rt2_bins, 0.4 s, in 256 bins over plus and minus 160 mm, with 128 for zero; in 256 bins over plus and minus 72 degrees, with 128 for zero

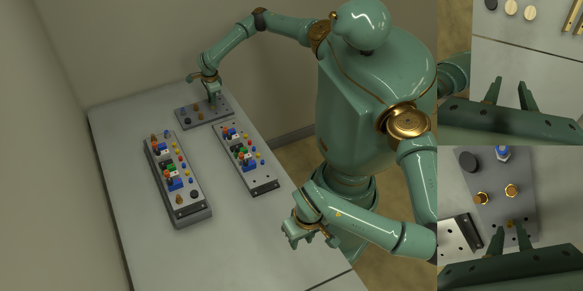R 468 -403 856, 0 0 -100, 11 -99 0, 26. L 424 367 982, 0 0 -100, 99 11 0, 36. Camera 722 759 1920, -15 -64 -75, -96 28 -5

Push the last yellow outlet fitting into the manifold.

0 128 129 123 128 128 128 196 128 128 128 128 128 128 172
